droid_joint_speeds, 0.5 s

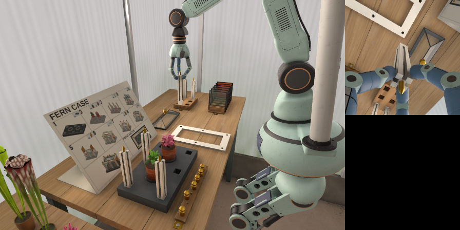R joints 0 10 100 -1 62 2, 446 -2 274, 0 -1 -100, 100 -2 0, 22, tips 0 -19 146, 18 10 146, -16 9 146. Torso joints 250. Base. Camera 99 879 504, 37 -83 -42, -92 -40 -2

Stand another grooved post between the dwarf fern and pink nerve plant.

[-0.55, -0.15, 0.15, -0.09, 0.00, 0.58, 0.95, 0.000, 0.000, 0.000, 0.000, 0.000, 0.000, 0.000, 0.000, 0.000, 0.000, 0.000, 0.000, 0.000]
